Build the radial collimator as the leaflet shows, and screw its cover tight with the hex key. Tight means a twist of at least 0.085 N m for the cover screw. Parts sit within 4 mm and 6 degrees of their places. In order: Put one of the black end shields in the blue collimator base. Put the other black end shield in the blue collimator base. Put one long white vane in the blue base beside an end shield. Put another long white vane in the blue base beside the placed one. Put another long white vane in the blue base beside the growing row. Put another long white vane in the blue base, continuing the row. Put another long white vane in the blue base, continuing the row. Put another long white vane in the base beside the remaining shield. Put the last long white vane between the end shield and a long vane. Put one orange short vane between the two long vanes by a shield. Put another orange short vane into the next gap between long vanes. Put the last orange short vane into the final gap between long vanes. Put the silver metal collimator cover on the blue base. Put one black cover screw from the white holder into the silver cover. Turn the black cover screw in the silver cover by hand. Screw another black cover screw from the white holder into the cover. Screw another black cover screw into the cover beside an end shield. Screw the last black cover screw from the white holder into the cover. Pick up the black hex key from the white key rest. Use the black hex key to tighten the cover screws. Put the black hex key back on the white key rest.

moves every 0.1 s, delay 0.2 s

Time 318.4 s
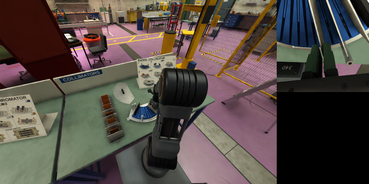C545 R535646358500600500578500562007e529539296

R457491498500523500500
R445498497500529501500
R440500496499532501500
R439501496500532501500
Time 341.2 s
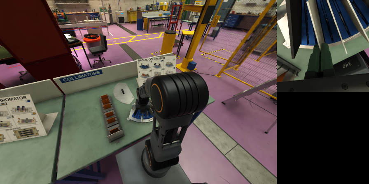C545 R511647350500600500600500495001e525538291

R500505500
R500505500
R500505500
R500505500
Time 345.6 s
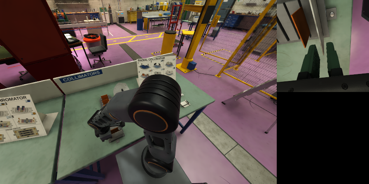C545 R457650306500600500543499410016e512538285

hold
R500500500
hold
hold
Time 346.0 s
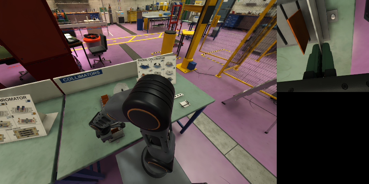C545 R458652306500600500543500410001e510539286

R500497500
R500487500
R500474500
R500460500
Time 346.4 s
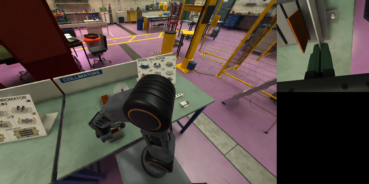C545 R458649306500600500543500410001e512538285

R502454503
R512459512500494500500
R523469523500487500500
R534481533500482499500
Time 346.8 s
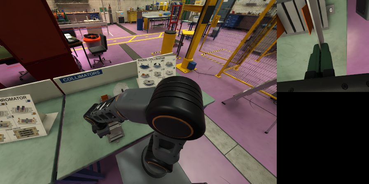C545 R460632308500600500546500411001e526537280

R540491538500478499500
R543495541500477499500
R544496541501477499500
R543496541501476499500
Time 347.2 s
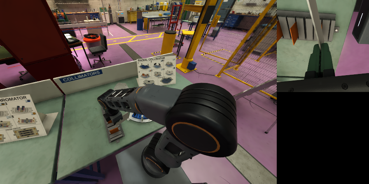C545 R475626324500600499571500429001e532537275

R543496541501476499500
R542497541501477499500
R540501537501478499500
R528514526501485499500
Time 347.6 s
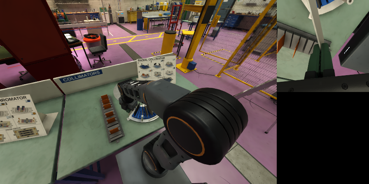C545 R493624341499600500591501458001e530537275

R515527514500493499500
R505535506500497499500
R502536501
R501532500
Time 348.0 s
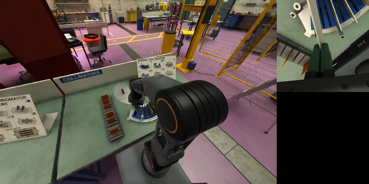C545 R501634349499600499596500471001e526537283

R500525500
R500514500
hold
hold
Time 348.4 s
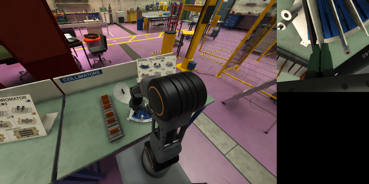C545 R501644349500600500596500471001e523538290

R500500500
hold
R500502500
R500504500
R500505500
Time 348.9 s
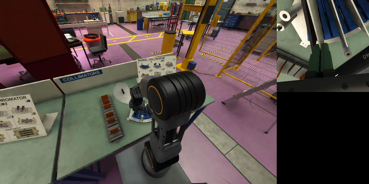C545 R501645349500600500596500471001e523538291

R500505500
R500505500
R500505500
R500505500
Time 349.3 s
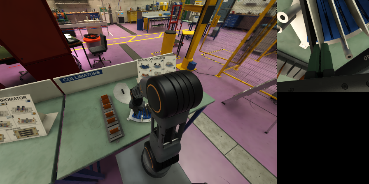C545 R501647349500600500596500471001e523538292

R500506500
R500506500
R500505500
hold
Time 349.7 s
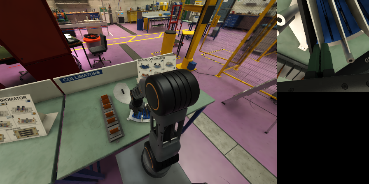C545 R501649349500600500596500471001e522538294

hold
R500501500499500500510
R500501500499500500507
R500501500500500500500
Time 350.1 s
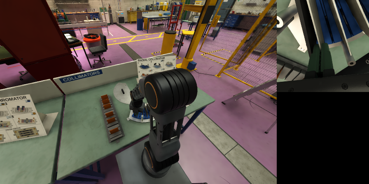C545 R501650349500600499596500471001e522539295

hold
R500498500
R500489500
R499480499500501500505
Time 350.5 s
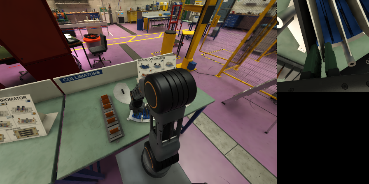C545 R501650349500600499596500471011e522538295

R494477495500504500500
R485479489500508500500
R472487479500515500500
R462496470500521500500
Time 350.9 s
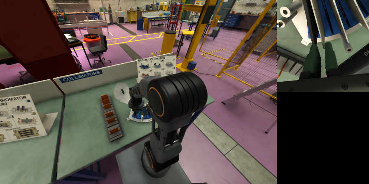C545 R498641346500600500594500465016e524537287

R457500465500524500500
R455500464500525501500
R455500464500526501500
R455501464499526501500
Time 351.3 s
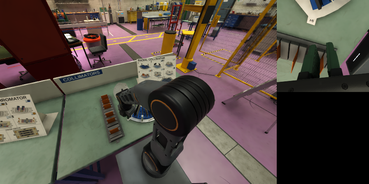C545 R480640332501600500577500436016e524537283

R457502466499524501500
R461503469499522501500
R473509479500515501500
R486514489500508501500
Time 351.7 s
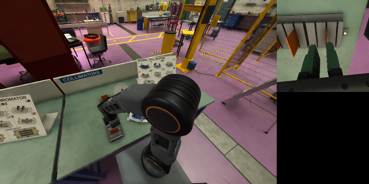C545 R462640317501600500549500413016e519537284

R495511496
hold
hold
hold
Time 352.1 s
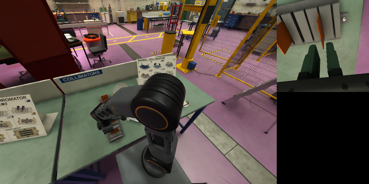C545 R459644314500600500543500410016e515538286

R500507500
R500514500499500500500
R500516500
R500514500500500500484
R501508500
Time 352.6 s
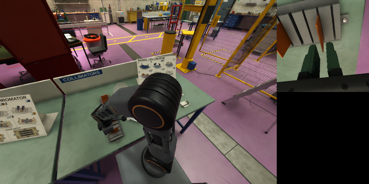C545 R459648314500600499543499410016e512539287

hold
hold
R500500500
hold
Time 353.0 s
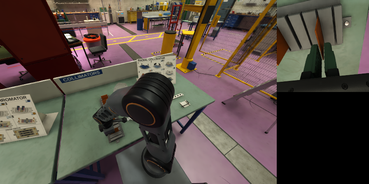C545 R459651314500600500543500410002e510539288

R500498500
R500488500
R500475500
R500462500
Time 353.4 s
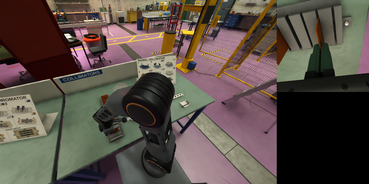C545 R459650314500600500543500410001e512539287

R501454502500499500500
R510458507500494499500
R522468515500487499500
R534481524500480500500
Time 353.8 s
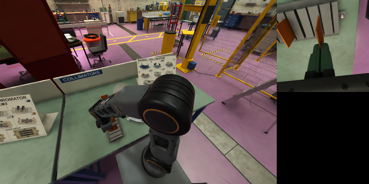C545 R460633315500600500544500410001e524537281

R543490530500475500500
R548495532500473499500
R549495532500472499500
R549495532501472499500
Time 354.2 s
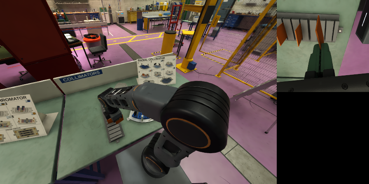C545 R475626326499600500570500428001e531537275

R548496533501472499500
R546498532501472498500
R542502529501474498500
R529514519500483499500
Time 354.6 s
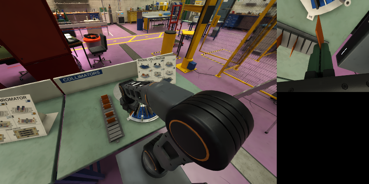C545 R495624340499600500593501463001e531537273

R515527509500492499500
R505535503
R502536501
R501531500
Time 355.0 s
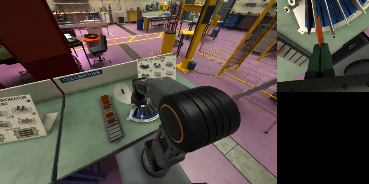C545 R506632347500600500599500483001e527537280

R500524500
R500514499
hold
hold
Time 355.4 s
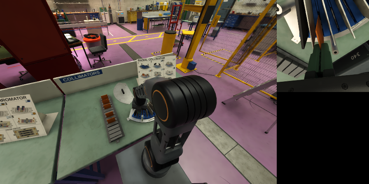C545 R506644347500600500599500483001e525537287

hold
R500500501
R500502501
R500504501499500500500
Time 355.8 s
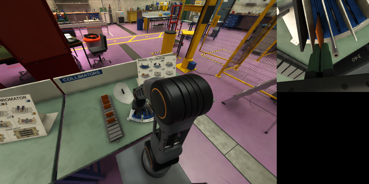C545 R506644347500600500599500483001e525537287

R500505501
R500505501
R500505500
R500505499
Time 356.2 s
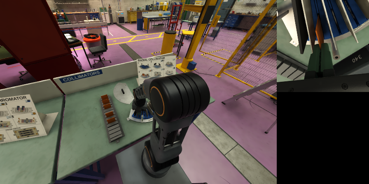C545 R506646347500600499599499483001e524537290

R500505500
R500506500
R500506500
R500505500
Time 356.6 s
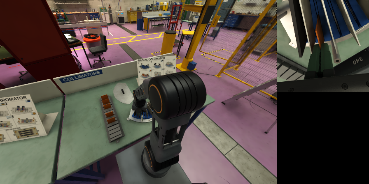C545 R506648347500600499599499483001e524538292

hold
hold
R500501500500500501510
R500501500500500501507
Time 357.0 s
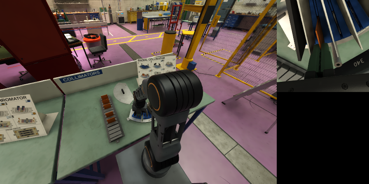C545 R506650347500600499599499483001e523538293

R500501500500500500500
hold
hold
hold
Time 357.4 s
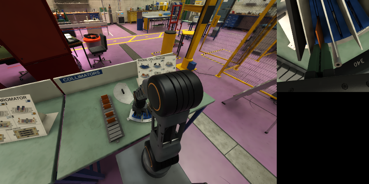C545 R506650347500600499599500483001e523538292

hold
hold
R500498500
R500489500
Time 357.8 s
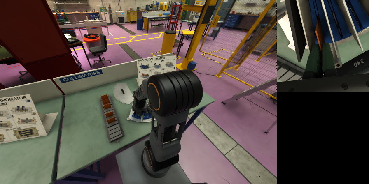C545 R506650347500600499599500483005e523538293

R498479500500501500511
R491476498500505500500
R480479496500510500500
R463488493500517500500
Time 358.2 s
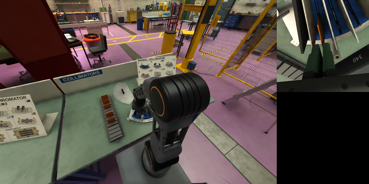C545 R504643347500600499598500480005e525537287

R450497489500524500500
R443501487500528501500
R441501486500529501500
R441501486500529501500
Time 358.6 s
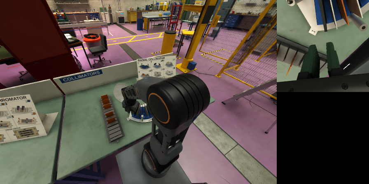C545 R485640342500600500586499450016e522537287

R441501486500529501500
R444501487500528501500
R449503488500525501500
R465510492500517501500
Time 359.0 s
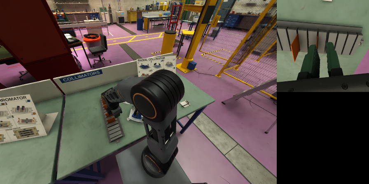C545 R460640336501600500558500418016e512539292

R482516496500509501500
R494512499
hold
R500500500
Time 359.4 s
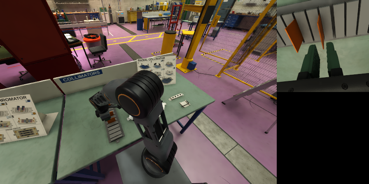C545 R450645333500600500543500410016e504542295

hold
R500501500
R500507500499500500500
R499513500
R499516500
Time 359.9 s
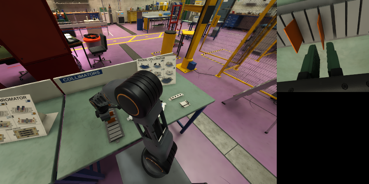C545 R450645333500600500543500410016e504542296

R500513500500500500484
R501508500
hold
hold
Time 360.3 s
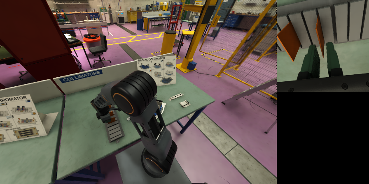C545 R450651333500600499543499410016e501544298

hold
hold
R500498500
R500487500
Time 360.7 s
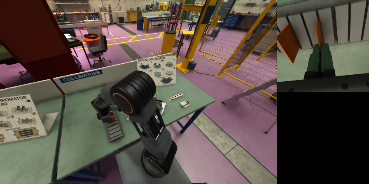C545 R450651333500600499543499410001e501544298

R500474500
R500461500
R502454501500499500500
R512459503500494500500
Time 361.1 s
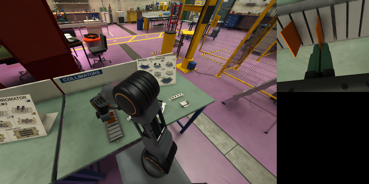C545 R450644333500600499543499410001e506541294

R526469505500487500500
R540482507500480499500
R549491509500474499500
R553496510500472499500
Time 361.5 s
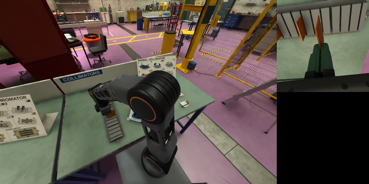C545 R457628335500600500555500417001e518538287

R554496511500472499500
R555496510500472499500
R555496510500471499500
R555497510500471499500
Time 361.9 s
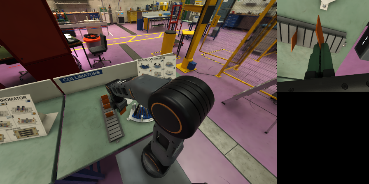C545 R480625339500600499584500446001e527537279

R554497510500472499500
R553498510500472499500
R548502509501473499500
R533515506500482499500
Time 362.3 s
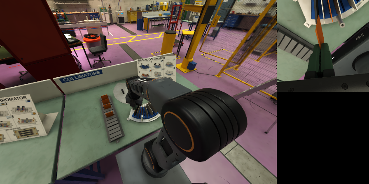C545 R503624344499600499599500485001e530537272

R517527504500492499500
R507535502
R502536500
R500531500
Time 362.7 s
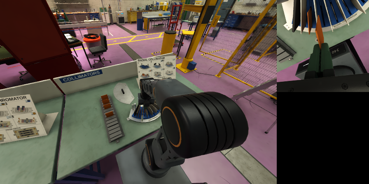C545 R515631346500600500600500508001e528537277

R500525500
R500514500
hold
hold
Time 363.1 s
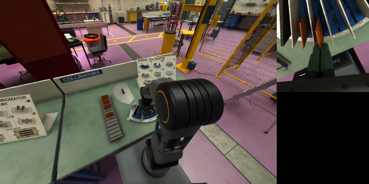C545 R516644346500600500600500507001e527537285

hold
hold
R500502500
R500504501499500500500
R500505501
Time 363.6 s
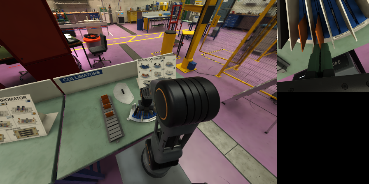C545 R516644346500600500600500507001e527537286

R500506501
R500506500
R500505500
R500505500
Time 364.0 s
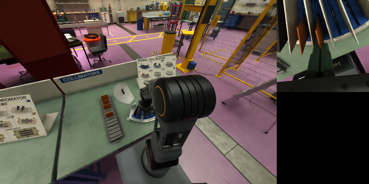C545 R516647347500600499600500507001e526537288

R500505500
R500505500
R500505500
hold
